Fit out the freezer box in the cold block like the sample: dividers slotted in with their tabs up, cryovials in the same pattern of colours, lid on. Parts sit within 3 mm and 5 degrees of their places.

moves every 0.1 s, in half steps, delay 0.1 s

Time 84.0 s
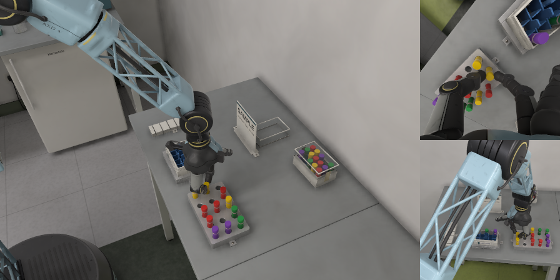C543 R488716431502600505539494592015t500480676i530625657m500518679r470625657e410561419

Rt500507497i500493506m500489495r500493506
R500498500t500508497i500492506m500488495r500492506
R500486500i500492506r500492506
R500470500i500492506r500492506
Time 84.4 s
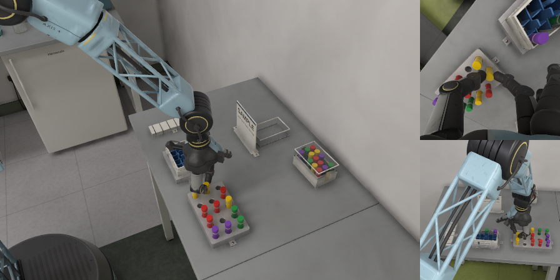C543 R488716431502600505539494592013t500481676i530618663m500517678r470618663e410561419

R500446500i500492505r500492505
R498428502i500492505m500488496r500492505
R494416515500508500500i500492505r500492505
R488420530500516502500i500492505r500492505
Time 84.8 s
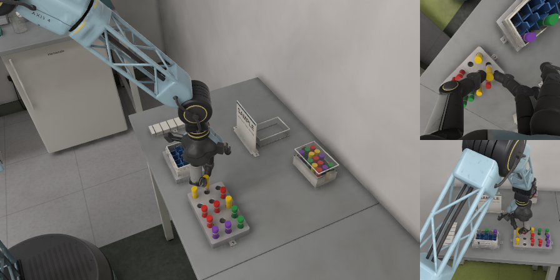C543 R488706431503600505539494592013t500481676i530608669m500517678r470608669e405555420

R480446549500526502500i500492504r500492504
R474476562500532502500i500493503r500493503
R473494570500536500500
R473498570498536500500i500496502r500497502
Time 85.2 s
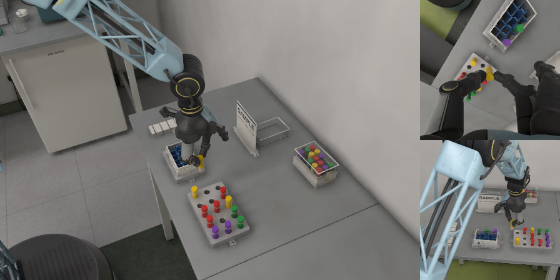C543 R484694440503600505554494584013t500481676i530598675m500517678r470598675e398547427

R471500568500536502500
R473500568500536502500
R473500568500536500500
R471500568500534500500
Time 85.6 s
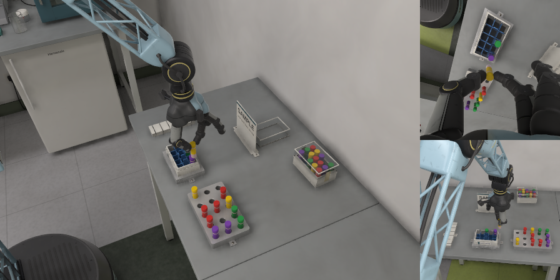C543 R479694455504600504574495567013t500481676i530594676m500517678r470595676e395544439

R473502568500534500500
R474504564500534500500
R478510549500526500500
R486514534500518500500
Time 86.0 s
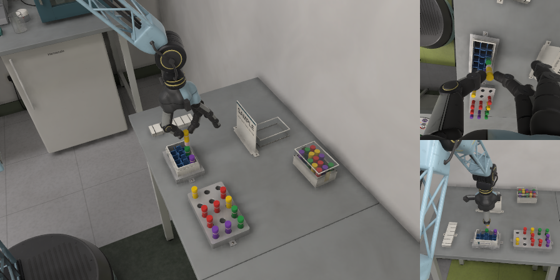C543 R473694469505600502589495546013t500481676i530594677m500517678r470595677e391543451

R494510515
R499504504
hold
hold
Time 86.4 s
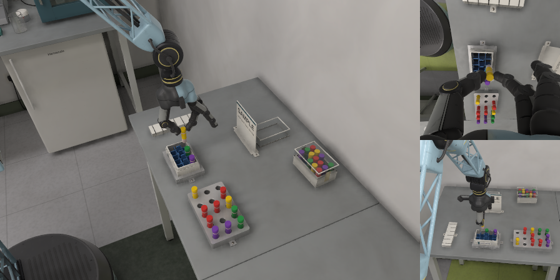C543 R471696473505600502592495539013t500481676i530594677m500517678r470595677e391543455

R500504502502500500500
R498508502502500498500
R498524500
R498540500
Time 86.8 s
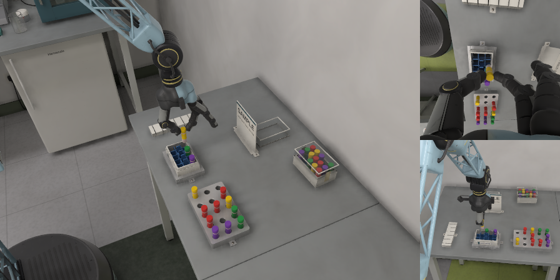C543 R471697474505600502592494538013t500481676i530594677m500517678r470595677e391543454

R500554502
R500558500
R500550500
R500540500
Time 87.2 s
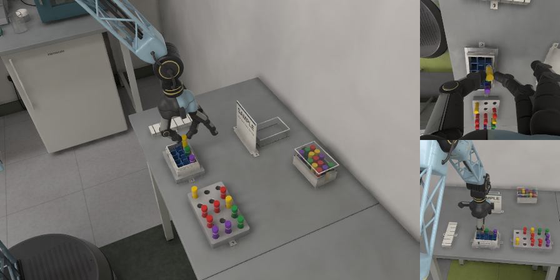C543 R471707474505600502592494539013t500481676i530594677m500517678r470595677e397548456

R498522500
hold
hold
hold
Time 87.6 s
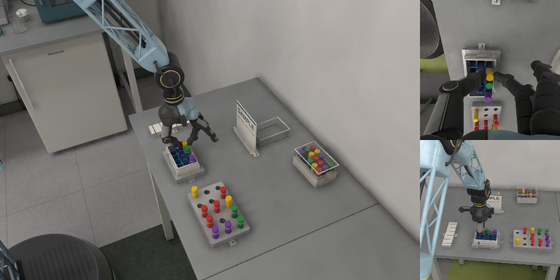C543 R471713474505600502592494539013t500481676i530594677m500517678r470595677e400551456

R502500500t500506498m500491497
Rt500502499m500497499
Rt500499500m500501500
hold
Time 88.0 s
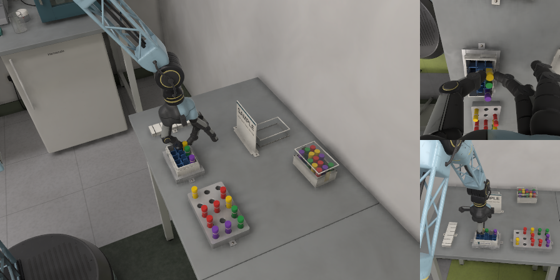C543 R471712474506600502592494539013t500480676i530594677m500517678r470595677e400551456

Rt500499500
Rt500499500m500501500
Rt500497500m500503500
Rt500495500m500504500
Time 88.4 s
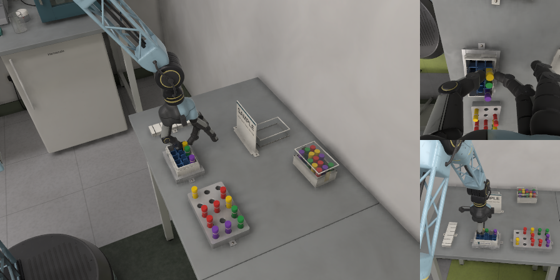C543 R471712474506600502592494539017t500479676i530594677m500519679r470595677e400551456

Rt500497500i500507497r500507496
Ri500517491r500517491
Ri500517491r500517490
Ri500516490r500516490
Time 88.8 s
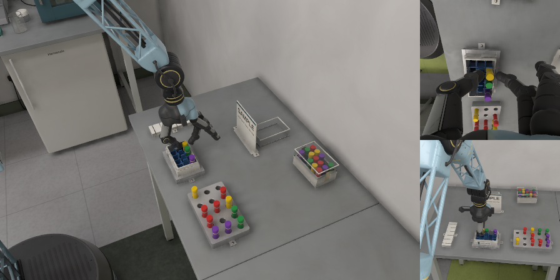C543 R471712474506600502592494539024t500475676i530605671m500522679r470607671e400551456

Ri500514490
Ri500510492r500509493
Ri500508493r500506495
R500496500r500505496
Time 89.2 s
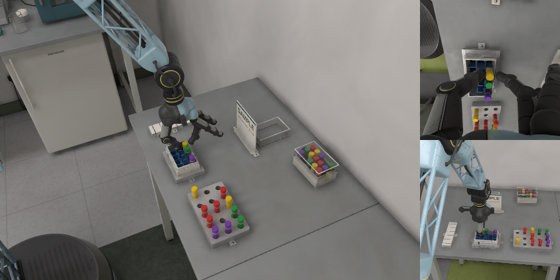C543 R471712474506600502592494539024t500475676i530621660m500523679r470617664e400551456

R500480500r500505496
R501464496
R512460480500492500500r500505496
R525470460500482500500r500504496
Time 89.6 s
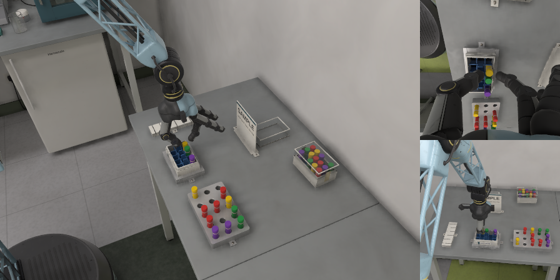C543 R471707473506600502592494539024t500475676i530624657m500523679r470621660e398549456

R538484438500472500500
R545494426500466502500
R548500421500464502500
R550502421500464500500
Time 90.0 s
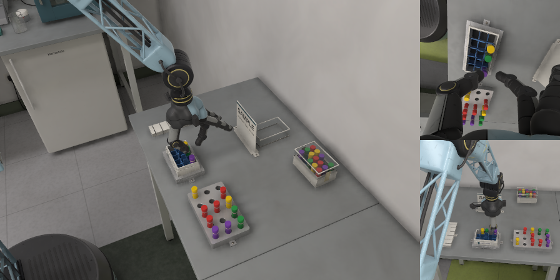C543 R480704458504600504579494560024t500475676i530624657m500523679r470624657e401550441

R548502421500464500500
R548500421500464500500
R548500421500464500500
R548500421500464498500
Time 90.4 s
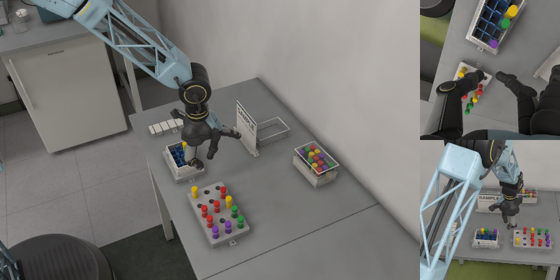C543 R489705444503600505563495577024t500475676i530624657m500523679r470625657e405554431

R546504423500464498500
R543508430498468500500
R532520449498478500500
R519526473500486500500
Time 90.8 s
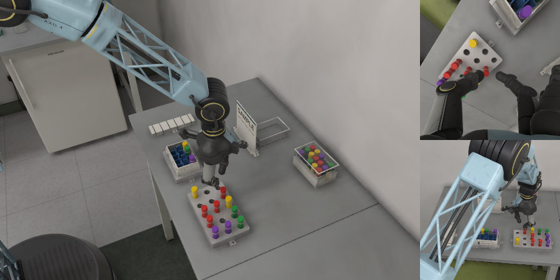C543 R499706428502600505542495590024t500475676i530624657m500523679r470625657e410561418

R507520489
hold
hold
hold
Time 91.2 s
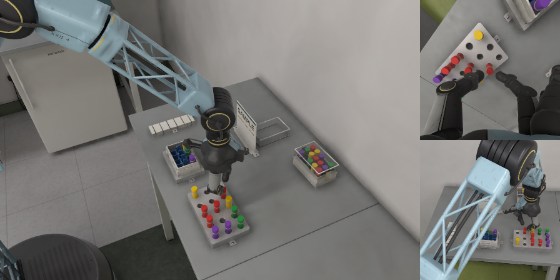C543 R500709426501600505539495592024t500475676i530624657m500523679r470625657e412565415

hold
R500512500
R500524500
R502532500
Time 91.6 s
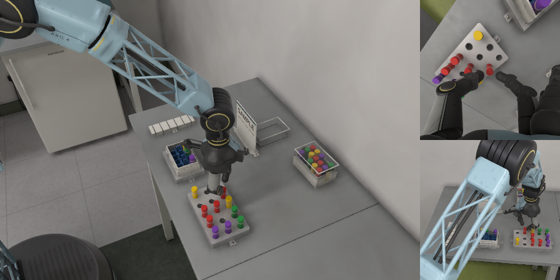C543 R500711426502600505539495592024t500475676i530624657m500523679r470625657e412566415

R502528500
R500518500
hold
hold
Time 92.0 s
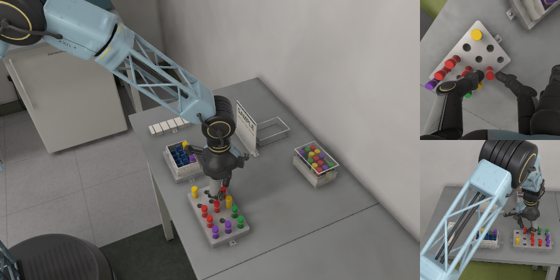C543 R501716426502600505539495592024t500475676i530624657m500523679r470625657e415569415

Rt500502500m500497500
Rt500505500m500494500
Rt500505500
Rt500505500m500494500
Rt500501500m500498499
